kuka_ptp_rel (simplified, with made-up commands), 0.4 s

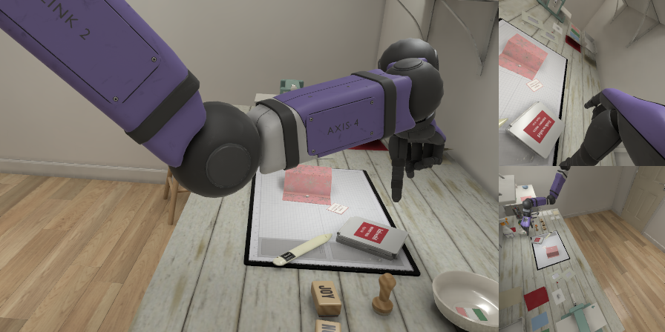R joints 40 36 74 -51 -71 15, 555 -321 138, -6 -12 -99, 100 -8 -5, 65, tips 15 -10 122, 16 104 119, 7 36 86, -8 31 78, -18 32 70. Torso joints 350. Base. Camera -155 -371 434, 83 41 -39, 46 -89 4

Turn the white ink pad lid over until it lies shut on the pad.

END
